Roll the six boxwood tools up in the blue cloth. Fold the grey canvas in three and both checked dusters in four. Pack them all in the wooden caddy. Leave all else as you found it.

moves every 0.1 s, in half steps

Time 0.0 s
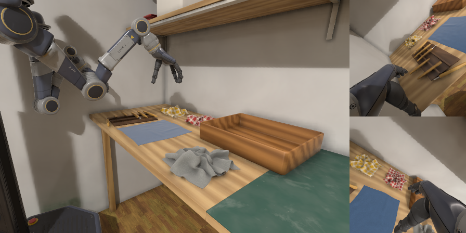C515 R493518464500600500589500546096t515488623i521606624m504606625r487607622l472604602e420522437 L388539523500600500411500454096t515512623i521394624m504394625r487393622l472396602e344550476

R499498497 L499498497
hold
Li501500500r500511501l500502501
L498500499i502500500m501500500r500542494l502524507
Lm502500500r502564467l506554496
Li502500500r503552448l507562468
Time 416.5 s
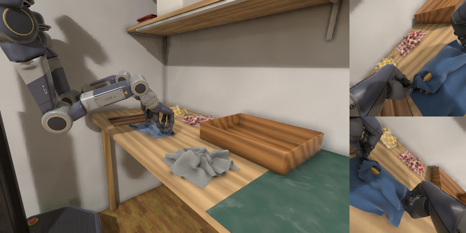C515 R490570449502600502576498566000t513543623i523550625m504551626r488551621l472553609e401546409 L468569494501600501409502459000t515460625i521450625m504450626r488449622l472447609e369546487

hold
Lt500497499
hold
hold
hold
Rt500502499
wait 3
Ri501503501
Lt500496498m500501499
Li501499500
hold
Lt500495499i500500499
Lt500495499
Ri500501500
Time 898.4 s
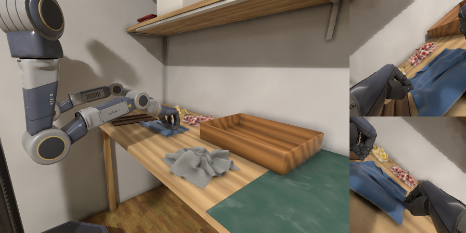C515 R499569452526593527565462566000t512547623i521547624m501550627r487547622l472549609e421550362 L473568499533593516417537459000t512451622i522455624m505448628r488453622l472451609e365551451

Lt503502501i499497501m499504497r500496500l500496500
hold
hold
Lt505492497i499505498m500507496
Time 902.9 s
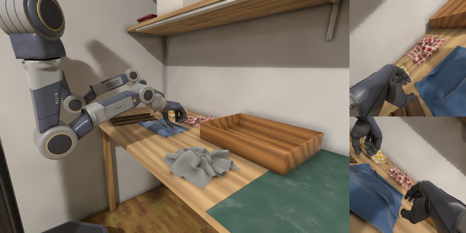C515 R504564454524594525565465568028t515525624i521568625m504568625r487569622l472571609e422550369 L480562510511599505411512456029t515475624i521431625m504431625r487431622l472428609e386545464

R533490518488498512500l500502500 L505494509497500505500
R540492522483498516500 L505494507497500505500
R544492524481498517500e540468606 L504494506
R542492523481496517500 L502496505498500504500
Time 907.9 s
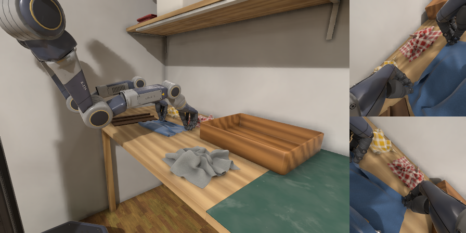C515 R518575470505600506567492574000t514549624i523551626m502546625r487547622l472549610e437539402 L485575507504600502412505453000t516460626i521447626m504451626r487453622l472452610e390544465

Lt501475492i499511496m500507497
Lt503465486i498516493m501509495
L498500499t503464484i498518492m501510495
hold
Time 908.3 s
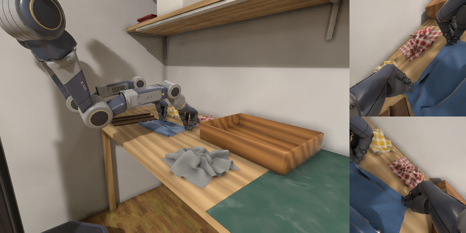C515 R518575470505600506567492574000t514549624i523551626m502546625r487547622l472549610e437539402 L485575507504600502412505453000t515457626i521446627m504452626r487453622l472452610e390544465

L498500499
hold
R501500498
R499498497 L498498499
R497492496 L497492496
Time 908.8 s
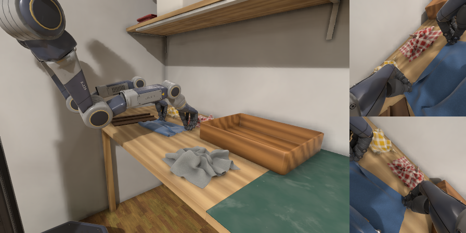C515 R518575470505600505567493574000t514549624i523551626m502546625r487547622l472549610e437539402 L484575507504600502412505453000t513456625i516444627m502453626r487453622l472452610e390544464

R497486496 L497486496
R496482498 L497484496
R496486498 L498486499
hold
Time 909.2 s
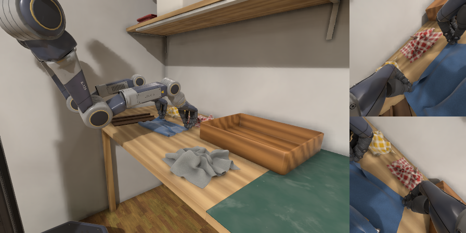C515 R517572469505600506567492574000t514549624i523551626m502546625r487547622l472549610e437539402 L484572507504600502412505453000t513456625i516444627m502453626r487453622l472452610e390544465

R498498499 L498498499
Rt501495501i498499499m502504500r500504500l500503500
Rt501494500
Rt501495500i498498499m501504500
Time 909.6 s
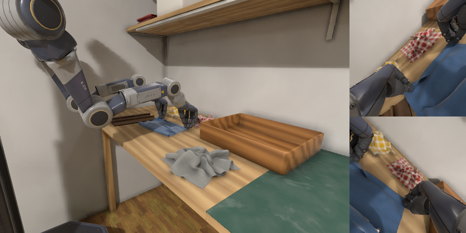C515 R517572469505600506567492574000t515545624i522553626m504548625r487550622l472552609e437539402 L484572507504600502412505453000t513456625i516444627m502453626r487453622l472452610e390544465

Rt501504498i499493498m500501500
Rt501510496i499491496m500499499
Rt500502500i500496499m500502501
Rt500500499
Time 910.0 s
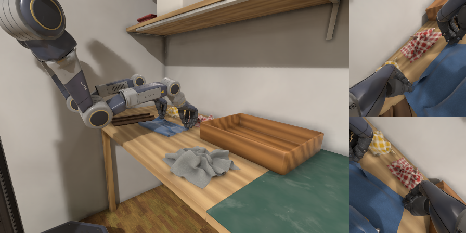C515 R517572469505600506567492574000t515546623i522553626m504548624r487550622l472552610e437539402 L484572507504600502412505453000t513456625i516444627m502453626r487453622l472452610e390544465

hold
Rt500499500i499497499m499502501
Rt500501500i499497499
hold
Rt500501499
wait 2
Rt501502499m501500500
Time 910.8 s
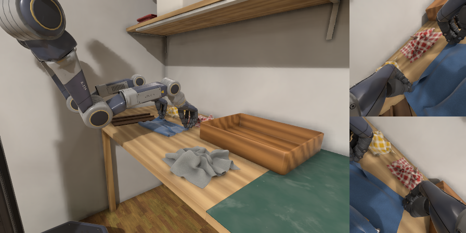C515 R517572469505600506567492574000t514543623i522552626m504550625r487550622l472552610e437539402 L484572507504600502412505453000t513456625i516444627m502453626r487453622l472452610e390544465

hold
Rm500499499
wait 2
Rm501499500
Rm501499500
hold
R498496499500492500500t500499500i500501500m500502500r500503500l500503500
R497494501499484502500t500491501i501508501m500508501r500507500l500509500
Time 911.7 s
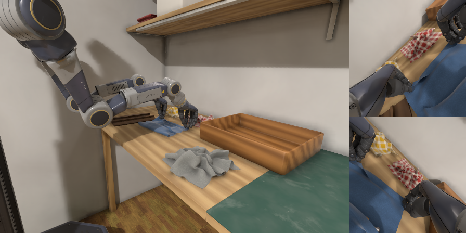C515 R517572469505600506563493577000t514543623i522553626m504551625r487552622l472554609e437539402 L484572507504600502412505453000t513456625i516444627m502453626r487453622l472452610e390544465

R495490502499476502500t500485501i501513501m500510501r500513500l500512500
R495490502498472499500i500512500m500512500r501508499l500508500
R495490502498470499500r500508500l500507500
R495488502499468502500i499502499
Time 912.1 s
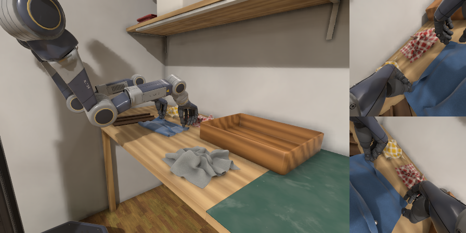C515 R516570470503600505545494589021t514529624i522565626m504563625r488563622l472565610e441538402 L484572507504600502412505453000t513456625i516444627m502453626r487453622l472452610e390544465

R494488504499466502500t501500500e525482517
R494490504497466501500r500501500
R494492504497466501500
R495494502497468501500t500497500i500503499m500503500r500503500l500503500
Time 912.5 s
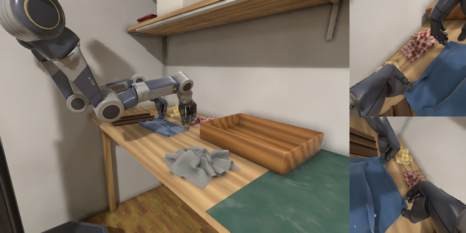C515 R515568471501600504521496598021t515529624i521565626m504564625r487565622l472567610e446534405 L484572507504600502412505453000t513456625i516444627m502453626r487453622l472452610e390544465

R497496501499468502500t500492500i500508499m500508500r500508500l500508500
R497498501500468500500t500493500i500507500
R497500501500468500500
R497500501500468500500
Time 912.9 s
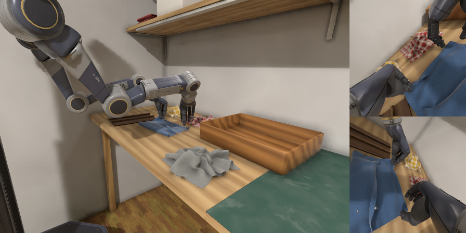C515 R515568472500600503496497600035t515522624i521572626m504572625r487573622l472575610e453531406 L484572507504600502412505453000t513456625i516444627m502453626r487453622l472452610e390544465

R497498501498466499500
R495498502498468499500
R497500501500470500500
R497500501500472500500
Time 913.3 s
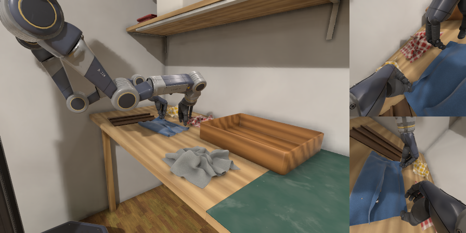C515 R514569472500600502472498596036t515522624i521572626m504572625r487573622l472575610e459525408 L484572507504600502412505453000t513456625i516444627m502453626r487453622l472452610e390544465

R498498499500478500500
R496498498500484500500
hold
R497500501500498500500
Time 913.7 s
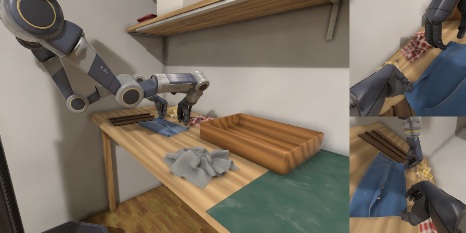C515 R514568472499600502463498593036t515522624i521572626m504572625r487573622l472575610e463522408 L484572507504600502412505453000t513456625i516444627m502453626r487453622l472452610e390544465

hold
R498498499
hold
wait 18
R500502500500492500500i500499500r500499500l500499500
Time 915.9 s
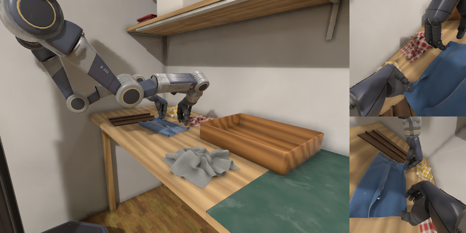C515 R514569473499600502463498593036t515522624i521572626m504572625r487573622l472575610e463522408 L484572507504600502412505453000t513456625i516444627m502453626r487453622l472452610e390544465

R499504502500484500500t500501500m500499500
R500508504500478500500
R502510505500476500500
R502508505500474500500
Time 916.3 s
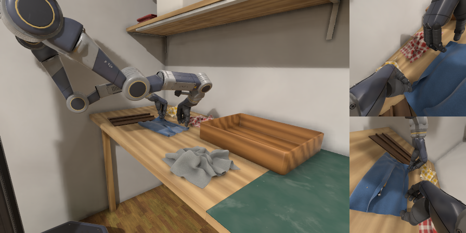C515 R514571474499600502449498586034t515522624i521571626m504571625r487572622l472574610e469515409 L484572507504600502412505453000t513456625i516444627m502453626r487453622l472452610e390544465

R500508504502476501500
R497506501503484499500
R495502497
R493500497500498500500
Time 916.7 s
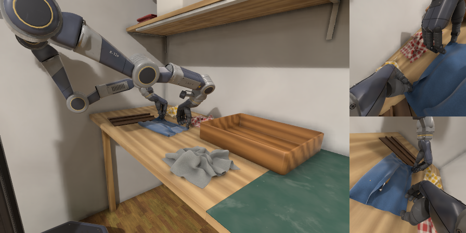C515 R515572475499600502439498579034t515522624i521571626m504571625r487572622l472574610e476506410 L484572507504600502412505453000t513456625i516444627m502453626r487453622l472452610e390544465

hold
hold
hold
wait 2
R494498499t500504500i500494500m500495500r500495500l500495500
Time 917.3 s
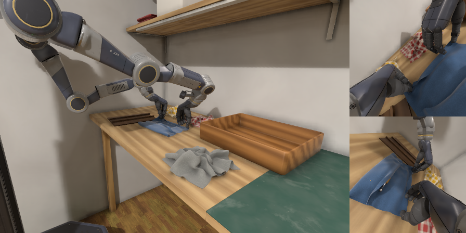C515 R515573475498600502438497579034t515522624i521571626m504571625r487572622l472574610e476505410 L484572507504600502412505453000t513456625i516444627m502453626r487453622l472452610e390544465

R493498501
R493496501t500504500i500494500m500495500r500494500
R491496500t500503500i500494500m500495500r500494500l500494500
R490498502502500501500t500503500i500494500m500495500r500494500l500494500
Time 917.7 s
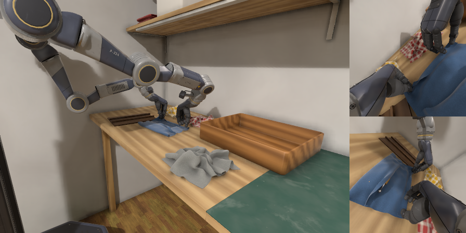C515 R514572476499600502438497579023t515527624i521564626m504565625r487565622l472568610e476505410 L484572507504600502412505453000t513456625i516444627m502453626r487453622l472452610e390544465

R490498502t500503500i500494500m500495500r500494500l500494500
R493496501502500501500t500504500i500494500m500495500r500494500l500494500
R491498500502500501500t500504500i500494500m500495500r500494500l500494500
R493498501502500501500t500504500i500494500m500495500r500494500l500493500
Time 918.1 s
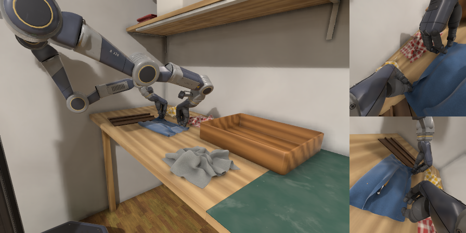C515 R513573477498600503438496579012t515531624i521557626m504559626r487558622l472560610e476505410 L484572507504600502412505453000t513456625i516444627m502453626r487453622l472452610e390544465

R491498500504500502500t500504500i500494499m500494499r500494500l501493500
R494496499504500502500t500504500m500494499r500495500
R491498500504500502500t500504500m500495500
R494496499504500502500t500505500
